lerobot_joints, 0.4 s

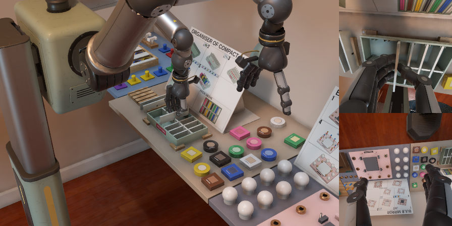R joints 3 138 -3 107 -73 45 21, 389 -502 425, 0 0 -100, 0 100 0, 126, tips 0 -75 145, 23 74 147, 0 74 147, -23 74 147. L joints 94 6 -116 95 -71 3 -92, 459 34 68, -4 12 -99, 1 -99 -12, 0, tips 0 11 144, 23 -6 146, 0 -6 146, -23 -6 146. Torso joints 777. Base. Camera -323 -1212 1020, 43 72 -55, 85 -53 -3
{"right_j1.pos": 3.2, "right_j2.pos": 137.6, "right_j3.pos": -3.4, "right_j4.pos": 107.0, "right_j5.pos": -73.4, "right_j6.pos": 45.3, "right_j7.pos": 21.1, "right_grip.pos": 100, "right_thumb_x.pos": 0.0, "right_thumb_y.pos": -75.3, "right_thumb_z.pos": 145.1, "right_index_x.pos": 23.0, "right_index_y.pos": 73.7, "right_index_z.pos": 146.7, "right_middle_x.pos": 0.0, "right_middle_y.pos": 73.7, "right_middle_z.pos": 146.7, "right_ring_x.pos": -23.0, "right_ring_y.pos": 73.7, "right_ring_z.pos": 146.7, "left_j1.pos": 93.8, "left_j2.pos": 6.5, "left_j3.pos": -116.5, "left_j4.pos": 94.8, "left_j5.pos": -70.8, "left_j6.pos": 3.4, "left_j7.pos": -92.0, "left_grip.pos": 0, "left_thumb_x.pos": 0.0, "left_thumb_y.pos": 10.8, "left_thumb_z.pos": 143.8, "left_index_x.pos": 23.0, "left_index_y.pos": -5.8, "left_index_z.pos": 145.6, "left_middle_x.pos": 0.0, "left_middle_y.pos": -5.9, "left_middle_z.pos": 145.8, "left_ring_x.pos": -23.0, "left_ring_y.pos": -5.8, "left_ring_z.pos": 146.1, "t1.pos": 776.8, "forward.pos": 0.0, "left.pos": 0.0, "turn_left.pos": 0.0}

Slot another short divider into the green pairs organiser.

{"right_j1.pos": 3.1, "right_j2.pos": 137.6, "right_j3.pos": -3.4, "right_j4.pos": 106.9, "right_j5.pos": -73.3, "right_j6.pos": 45.3, "right_j7.pos": 21.1, "right_grip.pos": 100, "right_thumb_x.pos": 0.0, "right_thumb_y.pos": -75.3, "right_thumb_z.pos": 145.1, "right_index_x.pos": 23.0, "right_index_y.pos": 73.6, "right_index_z.pos": 146.8, "right_middle_x.pos": 0.0, "right_middle_y.pos": 73.6, "right_middle_z.pos": 146.8, "right_ring_x.pos": -23.0, "right_ring_y.pos": 73.6, "right_ring_z.pos": 146.8, "left_j1.pos": 93.0, "left_j2.pos": 6.3, "left_j3.pos": -117.2, "left_j4.pos": 95.9, "left_j5.pos": -70.0, "left_j6.pos": 0.2, "left_j7.pos": -90.5, "left_grip.pos": 0, "left_thumb_x.pos": 0.0, "left_thumb_y.pos": -11.3, "left_thumb_z.pos": 131.8, "left_index_x.pos": 23.0, "left_index_y.pos": 8.0, "left_index_z.pos": 138.7, "left_middle_x.pos": 0.0, "left_middle_y.pos": 6.2, "left_middle_z.pos": 139.4, "left_ring_x.pos": -23.0, "left_ring_y.pos": 7.7, "left_ring_z.pos": 139.5, "t1.pos": 776.8, "forward.pos": 0.0, "left.pos": -0.2, "turn_left.pos": 0.0}
